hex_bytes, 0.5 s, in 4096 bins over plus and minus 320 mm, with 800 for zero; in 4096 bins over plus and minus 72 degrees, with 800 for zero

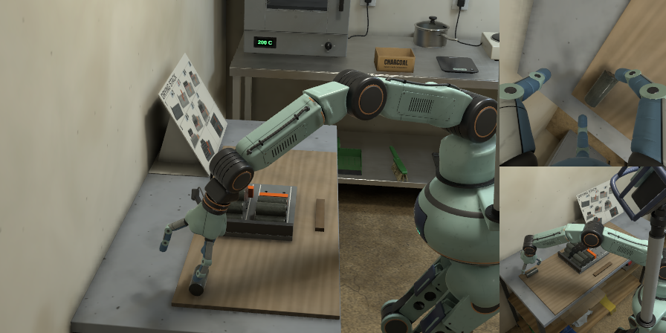R -123 901 1344, -38 92 5, 92 39 -9, 107, tips 0 -61 147, 53 31 147, -54 31 146. Base. Camera 993, 1 44 90, 100 -2 0

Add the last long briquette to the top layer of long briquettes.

7FB7FA80A8027FB7FC3E5800800800800800800800800800800800800
